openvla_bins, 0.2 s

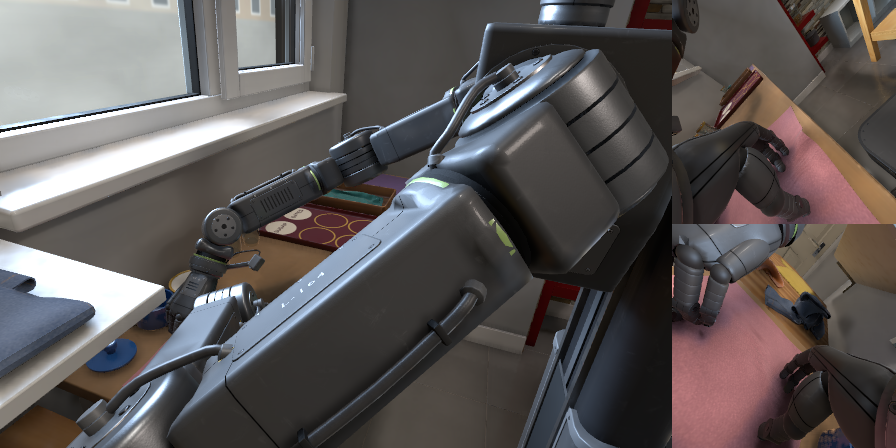R -245 203 717, -10 90 43, -35 37 -86, 48, tips 12 2 104, 17 69 105, 3 56 105, -11 43 102, -24 44 92. L -105 233 670, -10 88 46, -36 40 -84, 45, tips 12 -2 104, 18 -68 105, 3 -52 106, -11 -40 103, -24 -44 92. Base. Camera 514, 5 -90 -43

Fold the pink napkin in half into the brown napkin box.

128 128 128 128 128 128 0 130 148 122 128 117 125 129 121 125 128 132 128 128 133 128 128 128 128 128 128 128 0 130 105 123 128 139 126 129 133 125 128 122 128 128 123 128 128 128 128
